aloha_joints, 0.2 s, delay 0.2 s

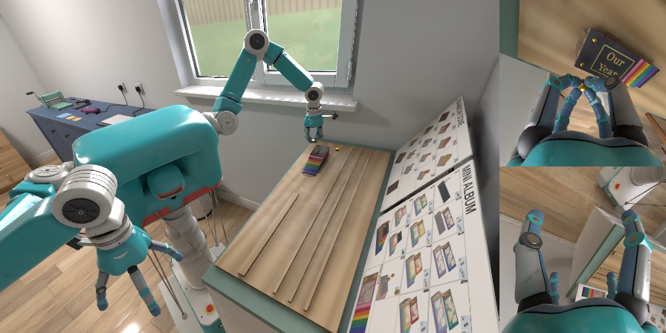R joints 88 46 -47 98 -84 115 162, 456 -163 208, -1 -1 -100, 0 100 -1, 126, tips 0 -73 123, 72 0 123, 0 72 123, -72 0 123. L joints 21 142 -67 112 138 -46 149, 194 634 88, -1 0 -100, 100 2 -1, 10, tips 0 13 122, 12 0 122, 0 -11 122, -12 0 122. Torso joints 324. Base. Camera 814 -109 611, -70 44 -56, 60 79 -13
[0.364, 2.474, -1.175, 1.957, 2.415, -0.804, 2.604, 0.08, 0.000, 0.013, 0.122, 0.012, 0.000, 0.122, 0.000, -0.011, 0.122, -0.012, 0.000, 0.122, 1.531, 0.799, -0.814, 1.705, -1.467, 2.006, 2.821, 1.00, 0.000, -0.073, 0.123, 0.072, 0.000, 0.123, 0.000, 0.072, 0.123, -0.072, 0.000, 0.123, 0.324, 0.000, 0.000, 0.000]

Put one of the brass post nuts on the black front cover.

[0.362, 2.466, -1.170, 1.947, 2.413, -0.808, 2.603, 0.00, 0.000, 0.001, 0.115, -0.006, 0.001, 0.111, 0.000, 0.008, 0.110, 0.006, 0.001, 0.111, 1.531, 0.799, -0.814, 1.705, -1.467, 2.006, 2.821, 1.00, 0.000, -0.073, 0.123, 0.072, 0.000, 0.123, 0.000, 0.072, 0.123, -0.072, 0.000, 0.123, 0.324, 0.000, 0.000, 0.000]
